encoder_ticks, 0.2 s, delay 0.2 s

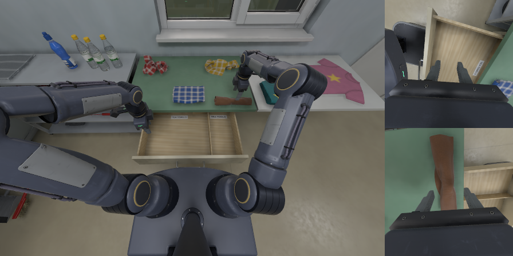R joints 5 51 4 59 -25 71 -85, 616 -271 851, 0 0 -100, -100 0 0, 72. L joints -2 10 5 122 -26 54 -57, 352 213 893, 0 0 -100, 99 17 0, 40. Torso joints 435. Base. Head 0 60. Camera 40 0 1432, 50 0 -87, 0 -100 0
2110,2626,2093,2721,1767,2854,1084,72,2022,2159,2101,3432,1753,2661,1400,40,435,0,0,2048,2048,2733

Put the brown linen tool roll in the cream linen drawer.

2112,2632,2092,2722,1765,2845,1084,72,2022,2160,2101,3432,1754,2662,1400,40,435,0,0,2048,2048,2733
